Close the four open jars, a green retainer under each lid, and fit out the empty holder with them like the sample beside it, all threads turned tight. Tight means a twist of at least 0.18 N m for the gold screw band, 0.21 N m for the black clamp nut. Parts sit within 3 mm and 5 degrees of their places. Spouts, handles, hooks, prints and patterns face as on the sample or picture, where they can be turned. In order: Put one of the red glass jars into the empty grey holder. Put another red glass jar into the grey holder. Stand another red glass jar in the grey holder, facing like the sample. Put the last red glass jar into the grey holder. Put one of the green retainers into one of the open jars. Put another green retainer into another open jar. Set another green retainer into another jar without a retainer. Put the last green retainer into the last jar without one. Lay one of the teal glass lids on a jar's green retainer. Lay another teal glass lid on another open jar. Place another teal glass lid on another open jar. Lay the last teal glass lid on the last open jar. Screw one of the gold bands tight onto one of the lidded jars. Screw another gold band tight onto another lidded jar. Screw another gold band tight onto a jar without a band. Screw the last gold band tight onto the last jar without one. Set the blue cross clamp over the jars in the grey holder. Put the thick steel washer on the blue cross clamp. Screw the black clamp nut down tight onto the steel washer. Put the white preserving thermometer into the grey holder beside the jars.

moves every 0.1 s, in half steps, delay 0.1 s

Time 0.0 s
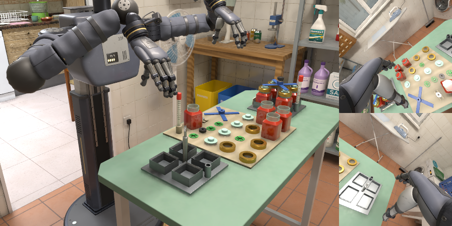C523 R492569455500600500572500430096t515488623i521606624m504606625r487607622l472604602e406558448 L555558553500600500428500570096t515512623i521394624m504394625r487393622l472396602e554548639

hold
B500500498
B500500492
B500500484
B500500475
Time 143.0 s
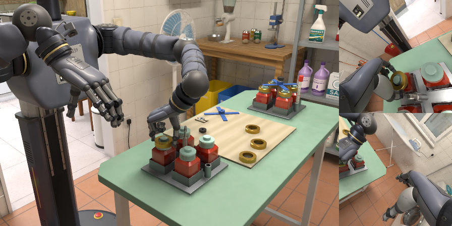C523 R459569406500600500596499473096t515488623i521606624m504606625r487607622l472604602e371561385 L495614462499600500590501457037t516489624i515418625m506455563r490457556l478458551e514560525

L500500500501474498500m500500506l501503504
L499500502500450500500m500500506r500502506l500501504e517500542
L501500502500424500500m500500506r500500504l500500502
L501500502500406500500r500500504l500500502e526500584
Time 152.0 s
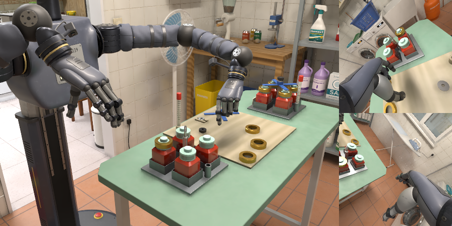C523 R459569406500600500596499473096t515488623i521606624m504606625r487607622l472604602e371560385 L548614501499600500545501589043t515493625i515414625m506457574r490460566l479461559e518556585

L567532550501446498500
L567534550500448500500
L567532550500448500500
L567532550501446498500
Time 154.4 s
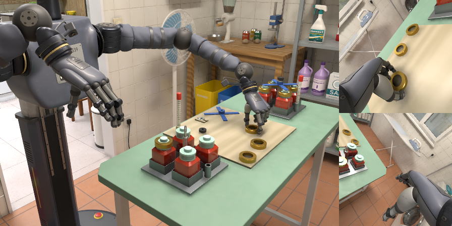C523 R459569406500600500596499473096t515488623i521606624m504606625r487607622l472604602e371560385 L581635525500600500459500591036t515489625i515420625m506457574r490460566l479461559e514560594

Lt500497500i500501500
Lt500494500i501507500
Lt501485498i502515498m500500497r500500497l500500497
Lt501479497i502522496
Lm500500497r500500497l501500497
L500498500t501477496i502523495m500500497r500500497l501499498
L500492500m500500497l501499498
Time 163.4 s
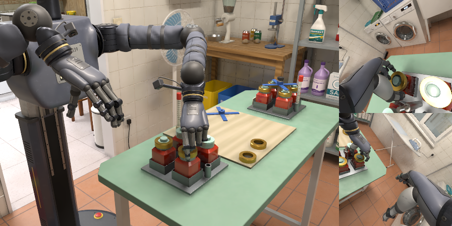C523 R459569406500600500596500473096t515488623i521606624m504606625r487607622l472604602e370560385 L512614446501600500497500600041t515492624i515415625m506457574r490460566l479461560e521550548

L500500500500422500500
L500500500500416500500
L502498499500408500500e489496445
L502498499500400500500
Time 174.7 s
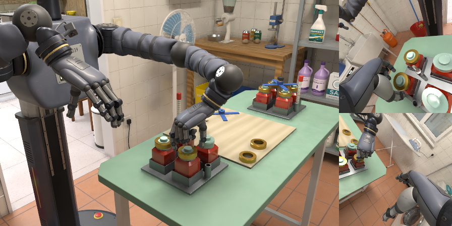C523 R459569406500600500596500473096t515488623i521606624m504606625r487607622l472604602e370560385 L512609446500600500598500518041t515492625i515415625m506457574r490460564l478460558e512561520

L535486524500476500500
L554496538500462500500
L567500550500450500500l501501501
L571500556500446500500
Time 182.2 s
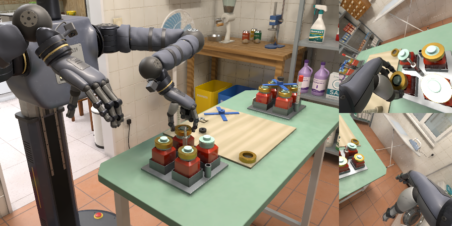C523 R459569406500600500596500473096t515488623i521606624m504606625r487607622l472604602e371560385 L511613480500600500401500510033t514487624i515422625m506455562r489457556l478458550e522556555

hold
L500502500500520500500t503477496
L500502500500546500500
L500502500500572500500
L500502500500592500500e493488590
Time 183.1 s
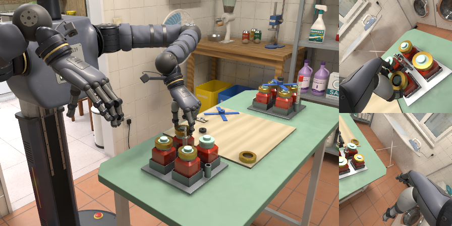C523 R459569406500600500596499473096t515488623i521606624m504606625r487607622l472604602e371560385 L511613480500600501443499582033t516487624i514422625m506455562r489457556l478458550e520554577

L500502500500576500500
L501502498498574501500
L501502498498572501500
L501502498500572500500
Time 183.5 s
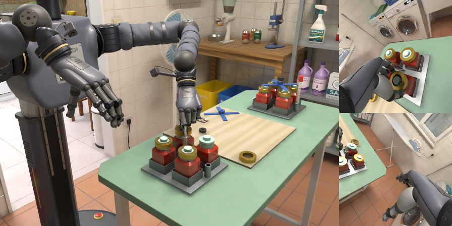C523 R459569406500600500596499473096t515488623i521606624m504606625r487607622l472604602e371560385 L511613479500600500499500600033t516487624i514423625m506455562r489457556l478458550e519551582

Re502500501 L501502498500578500500e508542473
L500502500500586500500
L499502502500594500500
L500502500500600500500
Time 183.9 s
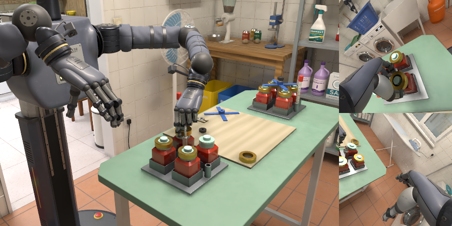C523 R459569406500600500596499473096t515488623i521606624m504606625r487607622l472604602e371560385 L511613479500600500554500584033t516487624i515422625m506455562r489457556l478458550e520557576

L498502499502602501500
L498502501502602499500e505502404
L499502502501604498500t499477496e500488406
L499502502501600498500t499483498i502517497
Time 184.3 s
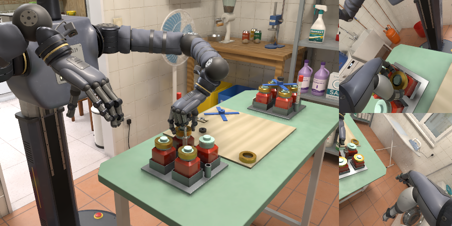C523 R459569406500600499596499473096t515488623i521606624m504606625r487607622l472604602e371560385 L510614479500600499597500525033t516487624i514422625m506455562r489457556l478458550e522560559

L499502502502582499500t500494500i501506500e492490425
L501500502502560499500t500501500i500499500
L502500501502532499500t500502500i500498500
Lt500503500i500497500
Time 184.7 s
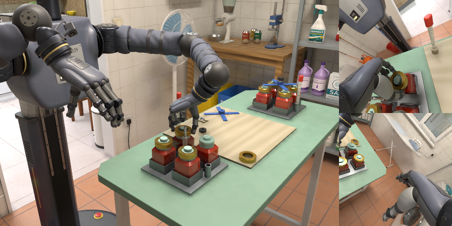C523 R459569406500600500596499473096t515488623i521606624m504606625r487607622l472604602e371560385 L510614480499600499594500465035t516488625i515421625m506455562r489457556l478458550e520558544

Lt500504500i500497500
L499500502500498500500i501495500m500501505r500501504l500501504
L499500502500480500500m500501506r500501503l500501503
L500500500500456500500t499500500m500500506r500502507l501502506
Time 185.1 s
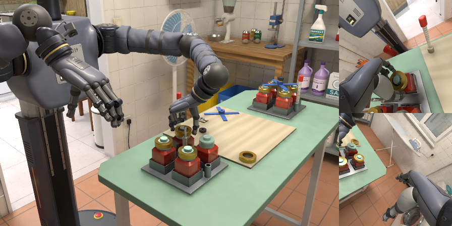C523 R459569406500600500596499473096t515488623i521606624m504606625r487607622l472604602e371560385 L510614480500600500592500462040t516492625i515417625m506455563r489458556l478459551e520558542

L501500502500428500500m500500506r500501504l500500503e508502559
L501500502500408500500m500500505l500499503
L501498502500400500500m500501504r500500502l500500502e504494597
L501500502500396500500
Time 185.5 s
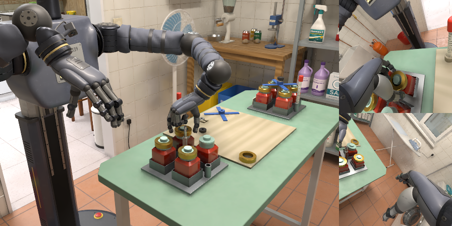C523 R459569406500600500596500473096t515488623i521606624m504606625r487607622l472604602e370560385 L510614480500600500598500520041t515492625i515414625m506456572r490459562l478459557e522559559

L500498500498396499500m500500501r500500502
L500498500498398499500r500500502l501500501e489484582
L500498500498408499500l501500501e489470568
L500498500498416499500
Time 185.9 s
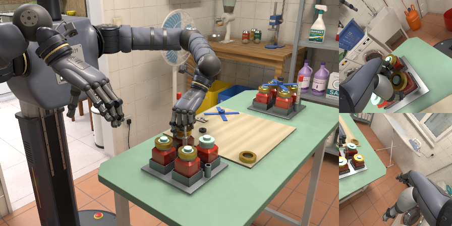C523 R459569406500600500596500473096t515488623i521606624m504606625r487607622l472604602e371560385 L511614480500600501564499577041t515492625i515414625m506457574r490460565l478460558e521557574

L498498499498422501500l500501501e491468533
L498498499499428502500
L499500502500432500500e496498513
L499500502500430500500
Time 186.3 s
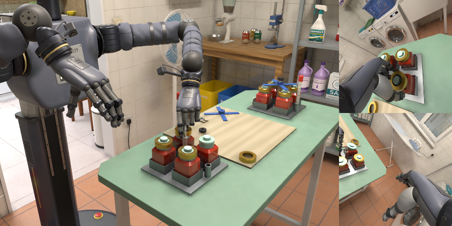C523 R459569406500600500596499473096t515488623i521606624m504606625r487607622l472604602e371560385 L510613480500600500511500599041t515492625i515414625m506456574r490460566l478461560e519550581

L502500501500424500500l501500500
L502498499500420500500
L501500498500412500500
L501500498500402500500
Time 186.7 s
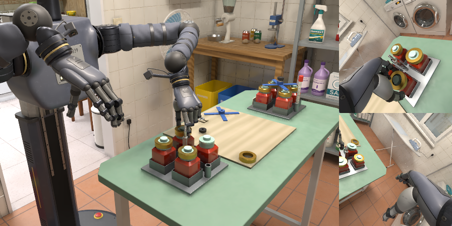C523 R459569406500600500596499473096t515488623i521606624m504606625r487607622l472604602e371560385 L511614480500600500449500586041t515492625i515414625m506456574r490460566l479461560e520553577

L502500499500398500500
L502498499501398498500t500499500i499503500e509508394
L501500498502414499500t500496500i499505500
L500500500502436499500i500505500
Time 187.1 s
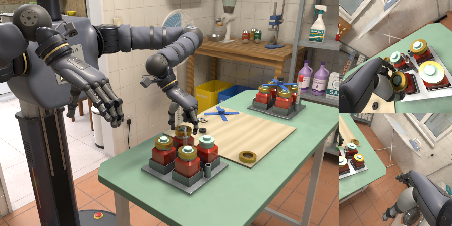C523 R459569406500600500596499473096t515488623i521606624m504606625r487607622l472604602e371560385 L511613480500600499407500537041t515492625i515415625m506456574r490460566l479461560e522555563

L499500502502462501500i500505500
Lt500502500i500505500
Li500505500
Lt501498500i501503500
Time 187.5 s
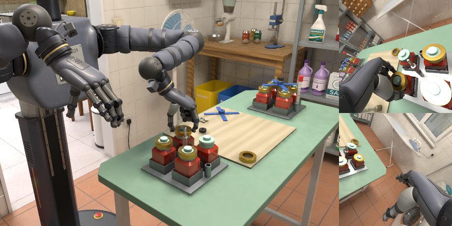C523 R459569406500600500596499473096t515488623i521606624m504606625r487607622l472604602e371560385 L511613480500600500400500507036t514490625i515421625m506456574r490460566l479461560e522557553

Lt501488499i501510499m500500498r500500498l500500498
L498500499500516500500t501480498i502517497m500500497r500500497
L500500500500540500500t501478497i502521496m500500497l501500497
L500500500500566500500t502477497i503523495m500500497r500500497e500484565
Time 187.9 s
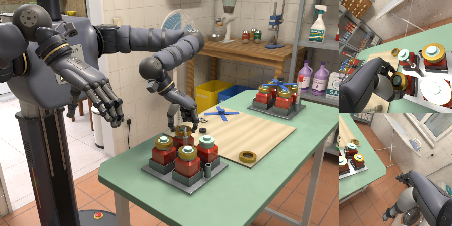C523 R459569406500600500596499473096t515488623i521606624m504606625r487607622l472604602e371560385 L511613480500600500401500511033t515488624i515423625m506456572r490460564l479461558e522557555

L500500500500588500500i503523495m500500497r500500497l501499497
L500500500500600500500t501477496m500500497
L498500499499602502500m500500497r500500497l500500498e487490590
L498500499499596502500m500500497l500500498
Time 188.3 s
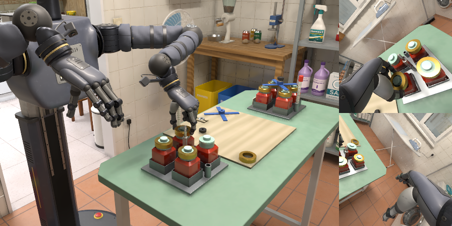C523 R459569406500600500596499473096t515488623i521606624m504606625r487607622l472604602e371560385 L511613480500600501425500566033t516488625i515424625m506456568r490460561l479460555e521554571

Re500496500 L499502502498586501500m500500497r500499497l500500498e489476545
L499500502498580501500
L499500502500574500500m500499498r500499498l500499498
L500500500500572500500
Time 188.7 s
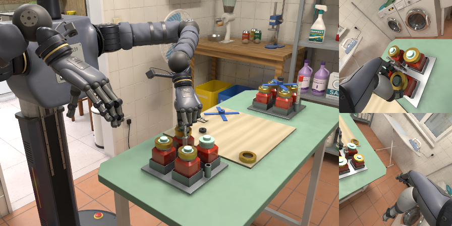C523 R459569406500600500596499473096t515488623i521606624m504606625r487607622l472604602e370560385 L511614480500600500489500599032t515487624i516423625m506456565r490459558l479460553e519550582

L502500501499572502500e503520490
L502500501499576502500m500499499r500498499l500499499e506536479
L500500500501582502500
L500500500502590501500
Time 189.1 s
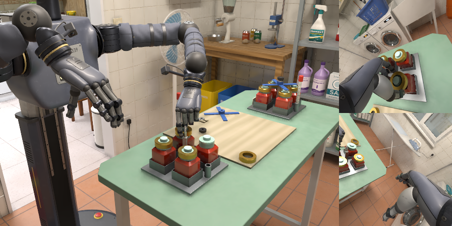C523 R459569406500600500596499473096t515488623i521606624m504606625r487607622l472604602e370560385 L511614479501600500536500593033t516487624i516423625m506455563r490458556l478459551e519554579

L500500500502598501500
L498500501502604501500
L499500502502604501500e505504408
L499500502502604501500
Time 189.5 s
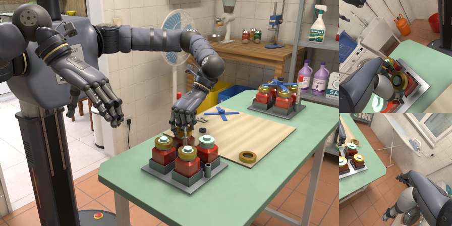C523 R459569406500600500596499473096t515488623i521606624m504606625r487607622l472604602e371560385 L510614479501600499588500547033t516487624i516423625m506454563r490457556l478458551e522559565

L500500500502602501500t500481497i502520496
L500500500502586501500t500492499i501508499e492498419
L500500500502564499500t500501500i500499500
L500500500502538499500t500502500i500498500
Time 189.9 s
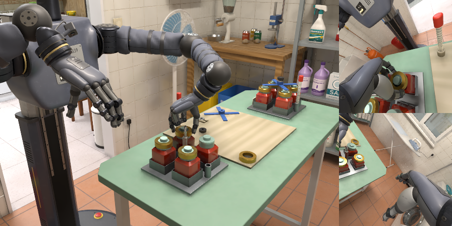C523 R459569406500600500596499473096t515488623i521606624m504606625r487607622l472604602e371560385 L510614480499600499597500477033t516487624i516422625m506454563r490457556l478458551e521559547

Lt499503500i500498500
Lt499504500i500497500
Lt499504500i500494500m500501504r500501504l500501503
L499498502500484500500t500502500i500495500m500502507
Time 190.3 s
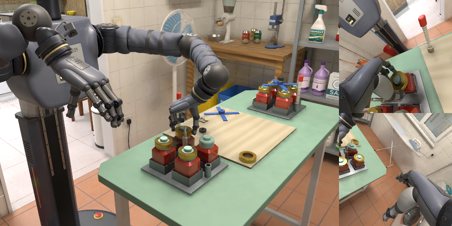C523 R459569406500600500596499473096t515488623i521606624m504606625r487607622l472604602e370560385 L510614479500600500592500461038t516490624i516419625m506454563r490457556l478458551e520559542

L499498502500462500500i500498500m500502507r500502507l501502506
L499500502500434500500m500501507l501501503e508502552
L502500501500412500500t499500500r499499503
L501500502500402500500r500500502l500500502e505496593
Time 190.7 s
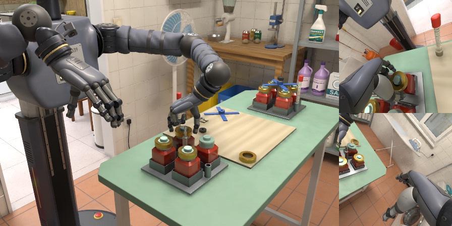C523 R459569406500600500596499473096t515488623i521606624m504606625r487607622l472604602e370560385 L510614479500600500599500488041t516492624i516415625m506457571r490459563l478460556e521559549

L499502502499400502500r500500502
L500500500498398501500m500500501
L500498500498398499500r500501501l500500502e490482585
L499498502500406500500r500501501
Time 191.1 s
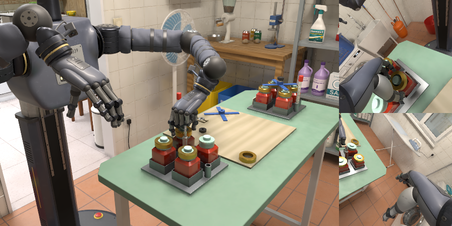C523 R459569406500600500596500473096t515488623i521606624m504606625r487607622l472604602e371560385 L511614480500600500581500559041t515492624i516415626m506457574r490459565l478460558e521559568

L500498500498414499500e490468556
L498500499498420499500
L498500499498426501500
L500500500499428502500
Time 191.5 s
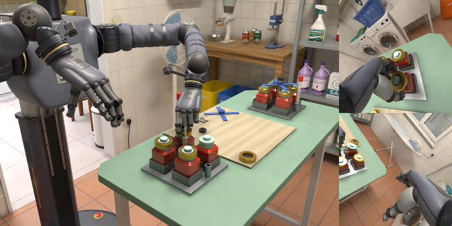C523 R459569406500600500596499473096t515488623i521606624m504606625r487607622l472604602e370560385 L511614480501600500527500596041t515492624i516415626m506457574r490460566l478460559e519553580

L500500500502428501500e500518506
L500500500500422500500
L502500501500414500500
L502498499500408500500
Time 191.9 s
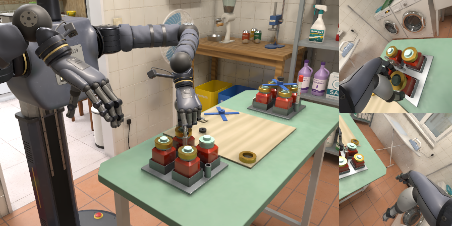C523 R459569406500600500596500473096t515488623i521606624m504606625r487607622l472604602e371561385 L510614480500600501473499596041t515492624i516415626m506457574r490460566l478460559e519555582

L501500498500402500500
L501500496501398498500
L501500498501400498500t500496500i499504500
L500500500502418499500i499505500
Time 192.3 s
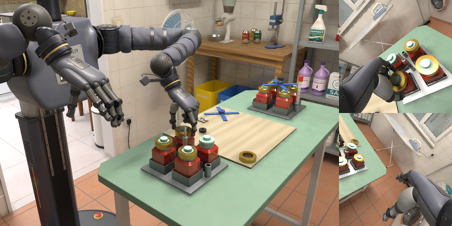C523 R459569406500600500596499473096t515488623i521606624m504606625r487607622l472604602e371560385 L511614480500600499411500547041t515492624i515415626m506457574r490460566l478460559e522559564

L502500501502442499500t500496500
L499502502502468501500t500496500i500505500
Lt500501500i500505500
Lt501501500i501501500
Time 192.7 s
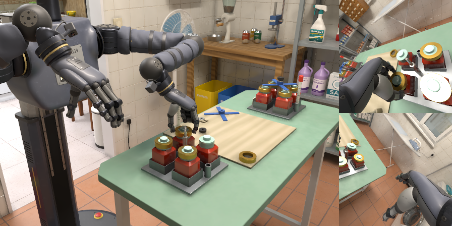C523 R459569406500600500596499473096t515488623i521606624m504606625r487607622l472604602e371560385 L511614480500600500401500512035t514489624i515420626m506457574r490460566l478460559e522561555

L500500500t501492499i501508499m500500499r500500499l501500499
Lt501483498i502516497m500500497r500500497l501500497
L500500500500504500500t501477497i502521496
L500500500500522500500t501479497m500500497r500500497
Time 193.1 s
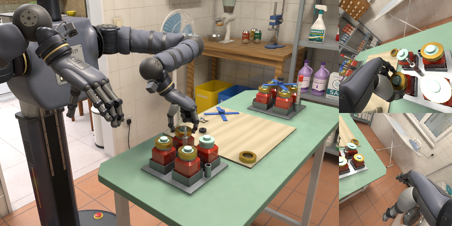C523 R459569406500600500596499473096t515488623i521606624m504606625r487607622l472604602e371560385 L511614480500600500401500513033t515488624i515423625m506457572r490460563l479460557e522561555

L500500500500546500500t501477496i502523495m500500497r500500497l501500498e500488544
L500500500500574500500m500500497l501499498
L500500500500594500500m500500497r500500497l500500498e494480594
L500500500500602500500m500500497r500500497l500500498
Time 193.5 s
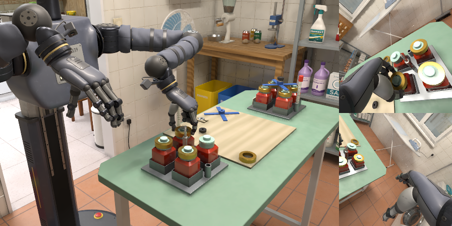C523 R459569406500600500596499473096t515488623i521606624m504606625r487607622l472604602e370560385 L511614479500600501414500551032t515487624i514423625m506457569r490460561l479460555e522559564

L500500500498600499500
L502500501498592501500m500500497r500499498l500499498e488476557
L501500502499582502500
L502500501499576502500
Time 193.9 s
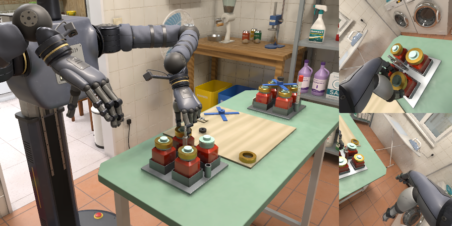C523 R459569406500600500596499473096t515488623i521606624m504606625r487607622l472604602e370560385 L511614479500600501469500595032t516487624i514423625m506457565r490460558l479460553e519555580

L500500500499574502500m500499498r499499499l500499499
L502500501498572499500
L502500501498574499500e506506479
L502500501500578500500t499478497m500499499r500499499l500500499
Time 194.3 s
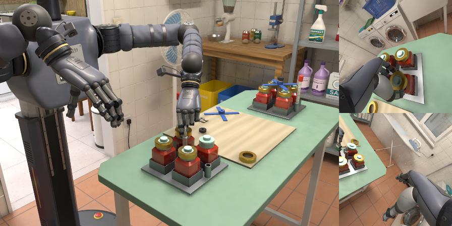C523 R459569406500600500596499473096t515488623i521606624m504606625r487607622l472604602e371560385 L511614479501600500523500597033t516487624i514423625m506456563r490459557l478458552e519554581

L500500500501584502500
L500500500501592502500e512516437
L500500500502600501500
L500500500500590500500
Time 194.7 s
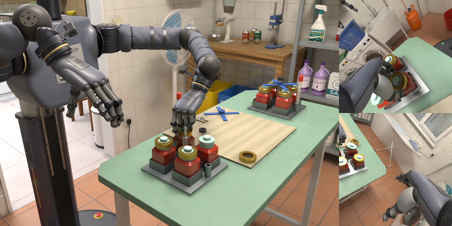C523 R459569406500600500596499473096t515488623i521606624m504606625r487607622l472604602e370560385 L511614480500600500577500563033t516487624i514423625m506455562r490458556l478458551e521557572

L498500499501570502500
L500500500502556501500e501498446
L500500500502554501500
L500500500502554501500
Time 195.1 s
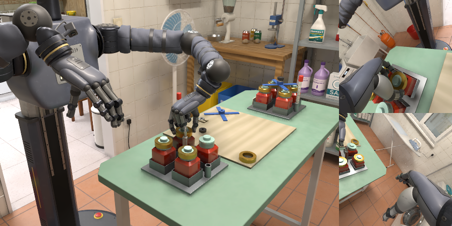C523 R459569406500600500596499473096t515488623i521606624m504606625r487607622l472604602e371560385 L511614480500600499599500517033t516487624i514423625m506455562r490458556l478458551e522559558

L500500500502554501500t499477496r500499499
L500500500501554498500
L499500502501554498500t494478496e494492455
L501500502502538501500
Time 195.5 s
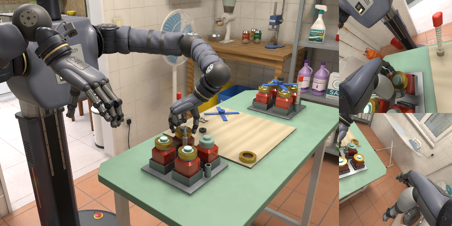C523 R459569406500600500596499473096t515488623i521606624m504606625r487607622l472604602e371560385 L510614479500600499597500478033t522486625i513422625m506455562r490457556l478458551e521559547

Lt489479496i505524495
L500500500500506500500t488479495
hold
Lt495482497i504522496
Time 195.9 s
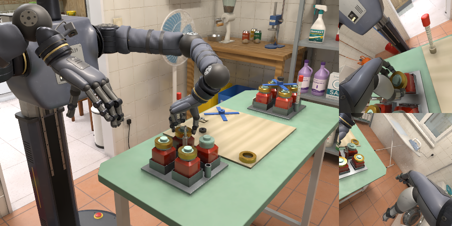C523 R459569406500600500596499473096t515488623i521606624m504606625r487607622l472604602e371560385 L510614480500600500594500467032t520486624i514422625m506455562r490457555l478458551e520558544

Lt496492499i502510499
L500498500t501500500i499500500
Lt500502500i500498500
Lt500503500i500498500
Lt500504500i501497500
Lt498505500i500495500m500501504r500501502l500501501
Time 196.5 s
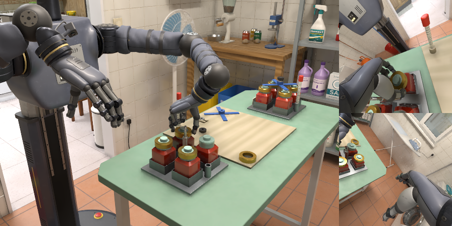C523 R459569406500600500596500473096t515488623i521606624m504606625r487607622l472604602e371560385 L510614480500600500594500466036t520488624i514419625m506455562r490457555l478458551e520558544

Lt497503500i501496500m500501506r500502506l501502505
Lt496501500r500501505l501501504
L500494500t497500500i501500500m500500506r500501507l501501506
L500488500t498500500m500500506
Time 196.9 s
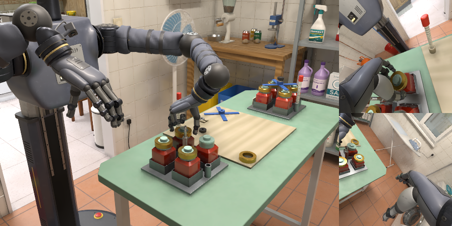C523 R459569406500600500596499473096t515488623i521606624m504606625r487607622l472604602e371560385 L510614480500600500594500466042t517492624i515414625m506456568r490459560l478460554e520558543

L500474500r500501504l500501504
L500458500t499501500i500499500m500500503l500500502
L502460501500494500500r500500501
L506474500500488500500
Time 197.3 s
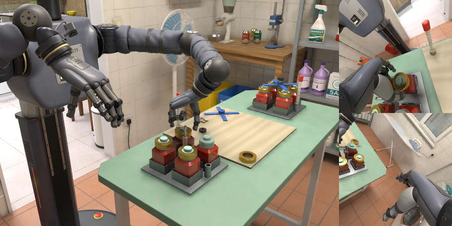C523 R459569406500600500596500473096t515488623i521606624m504606625r487607622l472604602e371560385 L510609480500600500594500466042t515492624i515415625m506456573r490460565l478461559e521556544

L517488499500474500500i500499500
L526496497500462500500e504492522
L532500497500452500500
L534500497500448500500
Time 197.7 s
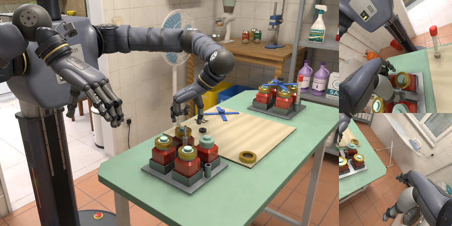C523 R459569406500600500596499473096t515488623i521606624m504606625r487607622l472604602e371560385 L514605479500600500599500483043t515493624i515413625m506456574r490460566l479461559e521554547

L534500497500446500500
L535500495500446500500
L535500495500446500500e502494538
L534500497500444500500
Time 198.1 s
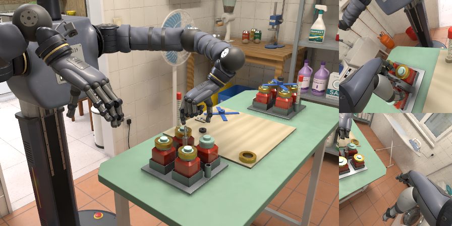C523 R459569406500600500596499473096t515488623i521606624m504606625r487607622l472604602e371560385 L521605478500600500597500524043t515493624i515413625m506456574r490460566l479461559e522555554

L534498497498446499500
L534500497498446499500
L537500496500446500500
L535500495500446500500
